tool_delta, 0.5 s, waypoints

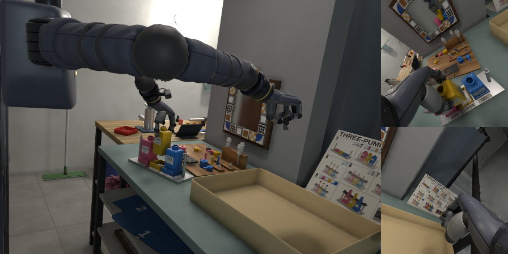R 296 161 864, 40 90 17, 84 -43 33, 0, tips 21 44 80, 18 47 124, 6 44 75, -10 40 66, -22 39 60. L -68 302 1168, 0 100 0, -67 0 -74, 44, tips 15 -16 124, 24 -75 125, 6 -75 125, -10 -43 56, -22 -42 51. Base. Camera 456, 3 22 97, 99 -12 0

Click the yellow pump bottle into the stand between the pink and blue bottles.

R500499500500500499500t500500500i500500500m500500500r500500500l500499500 L500500523500500496485t501475495i499513497m499512497r500500500l500500500 B500500500
